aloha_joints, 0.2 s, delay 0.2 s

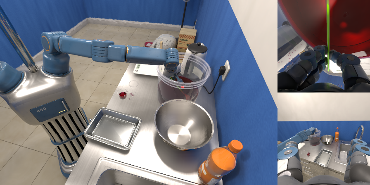R joints -1 -7 -3 130 81 59 -27, 386 -55 477, 39 92 -7, 91 -40 -12, 115, tips 0 -72 116, 15 70 117, -15 70 117. L joints 22 73 -83 42 36 68 35, 412 696 122, -30 40 -87, -5 -91 -40, 0, tips 0 21 115, 15 1 115, -16 0 115. Torso joints 287. Camera 926 195 701, -62 33 -72, 49 87 -2
[0.376, 1.270, -1.456, 0.738, 0.633, 1.194, 0.612, 0.00, 0.000, 0.021, 0.115, 0.015, 0.001, 0.115, -0.016, 0.000, 0.115, -0.010, -0.131, -0.050, 2.276, 1.422, 1.033, -0.477, 1.00, 0.000, -0.072, 0.116, 0.015, 0.070, 0.117, -0.015, 0.070, 0.117, 0.287]

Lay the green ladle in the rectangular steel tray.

[0.369, 1.265, -1.500, 0.690, 0.565, 1.261, 0.615, 0.00, 0.000, 0.002, 0.102, 0.016, 0.010, 0.109, -0.014, 0.008, 0.109, -0.010, -0.132, -0.050, 2.277, 1.422, 1.033, -0.477, 1.00, 0.000, -0.072, 0.116, 0.015, 0.070, 0.117, -0.015, 0.070, 0.117, 0.287]
